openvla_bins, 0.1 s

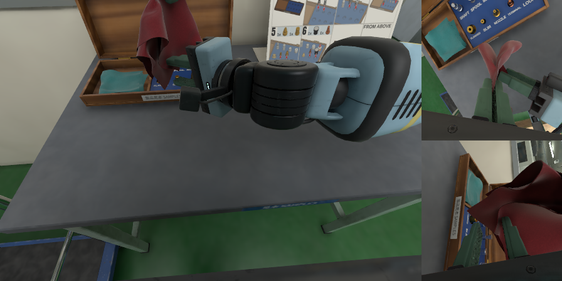R -64 -133 343, -72 -36 59, -19 -71 -67, 30. L -62 -222 262, -20 46 87, 77 62 -15, 3. Base. Head -4 53. Camera 354, 0 -60 -80

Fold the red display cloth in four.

128 128 128 128 128 128 69 128 128 128 128 128 128 0 128 128 128 128 128
